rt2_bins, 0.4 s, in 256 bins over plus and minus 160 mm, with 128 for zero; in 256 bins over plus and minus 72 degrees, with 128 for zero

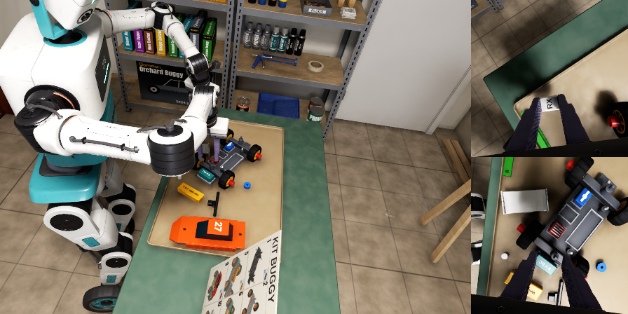R 436 -83 109, 8 8 -99, 96 -26 6, 44. L 459 204 65, 17 19 -97, 75 -66 0, 31. Base. Camera 334 -836 901, 17 67 -72, 98 -15 9

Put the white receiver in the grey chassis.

0 107 103 126 127 136 52 168 138 68 162 128 128 125 255 128 128 128
